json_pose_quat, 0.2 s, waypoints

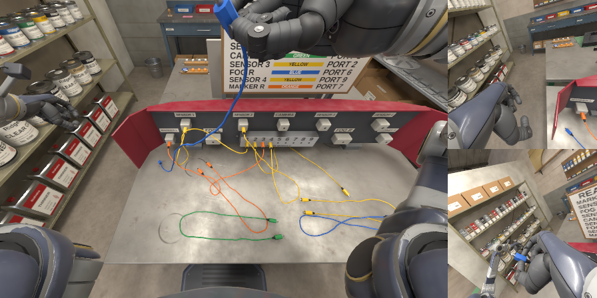R 273 3 1388, -29 91 -30, 94 33 11, 2, tips 19 34 106, 18 57 107, 6 45 62, -10 43 55, -22 42 50. L 473 447 1103, 19 -33 -93, -87 -50 0, 15, tips 18 -26 106, 17 -69 107, 6 -44 74, -10 -41 66, -22 -40 59. Base. Head 0 52. Camera 108 1 1435, 61 0 -79, 0 -100 0
{"right": {"position": [0.273, 0.003, 1.388], "rotation": [0.458, -0.437, -0.677, -0.377], "gripper": 0.002, "thumb": [0.019, 0.034, 0.106], "index": [0.018, 0.057, 0.107], "middle": [0.006, 0.045, 0.062], "ring": [-0.010, 0.043, 0.055], "little": [-0.022, 0.042, 0.050]}, "left": {"position": [0.473, 0.447, 1.103], "rotation": [0.096, 0.850, -0.491, 0.166], "gripper": 0.015, "thumb": [0.018, -0.026, 0.106], "index": [0.017, -0.069, 0.107], "middle": [0.006, -0.044, 0.074], "ring": [-0.010, -0.041, 0.066], "little": [-0.022, -0.040, 0.059]}, "base": [0.000, 0.000, 0.000], "head": [-0.002, 0.908]}

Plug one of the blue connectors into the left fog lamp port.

{"right": {"position": [0.273, 0.002, 1.389], "rotation": [0.458, -0.436, -0.677, -0.377], "gripper": 0.000, "thumb": [0.020, 0.042, 0.102], "index": [0.020, 0.049, 0.103], "middle": [0.006, 0.046, 0.061], "little": [-0.022, 0.041, 0.051]}, "left": {"position": [0.473, 0.447, 1.104], "rotation": [0.095, 0.850, -0.491, 0.166], "index": [0.017, -0.069, 0.108], "little": [-0.021, -0.040, 0.059]}, "head": [-0.005, 0.907]}
